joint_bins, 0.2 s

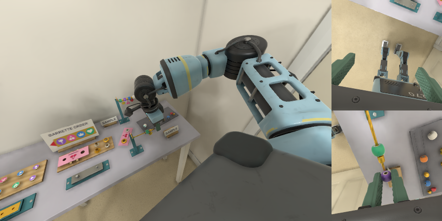R joints 136 39 -117 109 -81 81 -19, 468 -221 961, -2 -15 -99, 99 -11 0, 17. L joints 156 39 -85 112 -47 104 -100, 332 155 1240, 0 0 -100, 0 -100 0, 110. Torso joints 431. Base. Head -37 40. Camera 169 -51 1350, 61 -45 -65, -60 -80 0

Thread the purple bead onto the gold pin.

128 126 128 127 129 127 129 27 128 128 128 128 128 128 128 255 128 128 128 128 128 128
